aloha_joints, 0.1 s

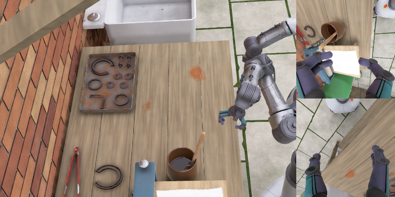R joints 137 -3 46 87 -31 -62 -36, 325 8 192, 0 0 -100, 0 100 0, 83, tips 0 -50 96, 8 49 97, -8 49 97. L joints 116 -24 -130 127 56 -101 -86, 159 334 329, 20 28 -94, -83 -47 -31, 39, tips 0 26 84, 8 -25 85, -8 -25 85. Torso joints 323. Camera -475 1110 1680, 53 -38 -76, -67 -73 -10
[2.021, -0.413, -2.268, 2.216, 0.983, -1.757, -1.501, 0.47, 0.000, 0.026, 0.084, 0.008, -0.025, 0.085, -0.008, -0.025, 0.085, 2.397, -0.058, 0.803, 1.525, -0.545, -1.084, -0.620, 1.00, 0.000, -0.050, 0.096, 0.008, 0.049, 0.097, -0.008, 0.049, 0.097, 0.323]

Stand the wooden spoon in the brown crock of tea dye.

done
